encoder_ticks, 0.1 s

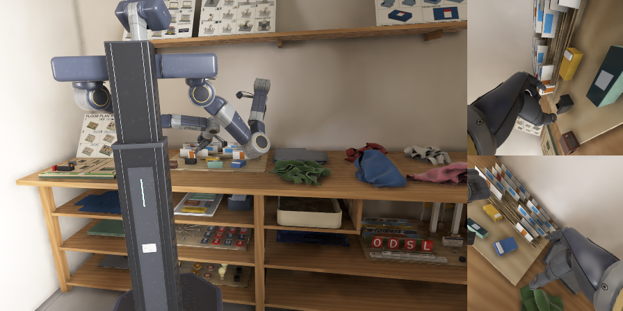R joints 94 47 -43 111 61 -103 -15, 352 -463 223, 0 0 -100, 100 0 0, 96, tips 15 -12 123, 21 106 124, 4 106 125, -13 107 122, -28 104 102. L joints -40 66 -79 44 12 -97 49, 471 -165 91, 25 66 -71, -94 35 0, 40, tips 15 -10 125, 16 -86 127, 6 -44 88, -10 -40 66, -22 -39 60. Torso joints 557. Base. Camera -1102 -239 477, 96 -7 -26, -8 -100 -3
3112,2578,1561,3307,2739,881,1875,96,15,-12,123,21,106,124,4,106,125,-13,107,122,-28,104,102,1588,2799,1155,2545,2186,939,2601,40,15,-10,125,16,-86,127,6,-44,88,-10,-40,66,-22,-39,60,557,0,0,2048

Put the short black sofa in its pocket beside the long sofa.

3112,2578,1561,3307,2740,881,1875,96,15,-12,123,21,106,124,4,106,125,-13,107,122,-28,104,102,1588,2799,1155,2545,2186,939,2601,91,15,11,123,22,-103,125,7,-103,125,-10,-41,65,-21,-39,60,557,0,0,2048
